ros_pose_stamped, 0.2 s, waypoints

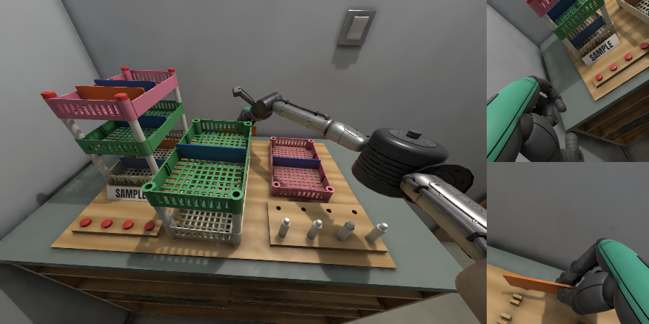R 760 -48 961, 14 48 -87, 99 -15 8, 0, tips 14 38 125, 23 49 125, 6 53 125, -10 40 63, -21 39 57. L 227 446 1111, 0 0 -100, -99 15 0, 19, tips 17 -23 107, 17 -71 107, 7 -44 74, -10 -40 66, -21 -39 60. Base. Camera 149 -8 1295, 76 -9 -64, -10 -99 1
right_pose: {position: {x: 0.7605, y: -0.0482, z: 0.9607}, orientation: {x: -0.726, y: -0.637, z: -0.219, w: 0.139}}
right_gripper: {position: 0.0000}
right_thumb: {thumb_x: 0.0138, thumb_y: 0.0379, thumb_z: 0.1245}
right_index: {index_x: 0.0231, index_y: 0.0493, index_z: 0.1253}
right_middle: {middle_x: 0.0062, middle_y: 0.0530, middle_z: 0.1250}
right_ring: {ring_x: -0.0097, ring_y: 0.0402, ring_z: 0.0634}
right_little: {little_x: -0.0210, little_y: 0.0395, little_z: 0.0572}
left_pose: {position: {x: 0.2269, y: 0.4463, z: 1.1109}, orientation: {x: 0.652, y: -0.758, z: 0.000, w: 0.001}}
left_gripper: {position: 0.0187}
left_thumb: {thumb_x: 0.0168, thumb_y: -0.0234, thumb_z: 0.1066}
left_index: {index_x: 0.0168, index_y: -0.0706, index_z: 0.1074}
left_middle: {middle_x: 0.0065, middle_y: -0.0436, middle_z: 0.0739}
left_ring: {ring_x: -0.0100, ring_y: -0.0403, ring_z: 0.0660}
left_little: {little_x: -0.0214, little_y: -0.0390, little_z: 0.0596}
base: {forward: 0.0000, left: 0.0000, turn_left: 0.000}

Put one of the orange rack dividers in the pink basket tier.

right_pose: {position: {x: 0.7179, y: -0.0810, z: 0.9733}, orientation: {x: -0.726, y: -0.637, z: -0.216, w: 0.143}}
right_thumb: {thumb_x: 0.0178, thumb_y: 0.0579, thumb_z: 0.1165}
right_index: {index_x: 0.0219, index_y: 0.0450, index_z: 0.1235}
right_middle: {middle_x: 0.0052, middle_y: 0.0460, middle_z: 0.1210}
right_ring: {ring_x: -0.0097, ring_y: 0.0402, ring_z: 0.0604}
right_little: {little_x: -0.0200, little_y: 0.0395, little_z: 0.0552}
left_pose: {position: {x: 0.2264, y: 0.4454, z: 1.1116}, orientation: {x: 0.653, y: -0.758, z: -0.001, w: 0.000}}
left_gripper: {position: 0.0189}
left_thumb: {thumb_x: 0.0168, thumb_y: -0.0233, thumb_z: 0.1068}
left_index: {index_x: 0.0173, index_y: -0.0710, index_z: 0.1079}
left_middle: {middle_x: 0.0064, middle_y: -0.0436, middle_z: 0.0745}
left_ring: {ring_x: -0.0100, ring_y: -0.0400, ring_z: 0.0660}
left_little: {little_x: -0.0211, little_y: -0.0394, little_z: 0.0596}
base: {forward: -0.0001, left: 0.0000, turn_left: 0.000}
